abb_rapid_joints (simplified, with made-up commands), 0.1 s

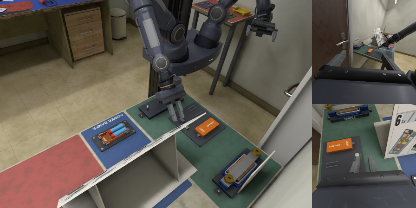R joints 88 24 48 118 67 0 62, 423 -482 60, 67 -9 -74, -13 -99 0, 25. L joints 14 11 0 135 89 64 28, 392 79 246, 44 -90 -7, -90 -44 0, 110. Torso joints 501. Camera 782 -969 690, -51 51 -69, 65 76 7
T_ROB_R: MoveAbsJ [88.4,23.8,48.2,117.7,66.7,0.0,62.4], v10, fine, tool0;
T_ROB_R: g_MoveTo 24.8;
T_ROB_L: MoveAbsJ [13.8,10.8,0.3,134.9,89.1,63.8,28.0], v10, fine, tool0;
T_ROB_L: g_MoveTo 110.0;
Set_torso [500.5];

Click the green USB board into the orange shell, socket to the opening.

T_ROB_R: MoveAbsJ [98.8,34.9,64.8,119.1,54.7,-7.6,64.7], v800, fine, tool0;
T_ROB_L: MoveAbsJ [13.8,10.7,0.3,134.8,89.1,63.7,28.1], v10, fine, tool0;
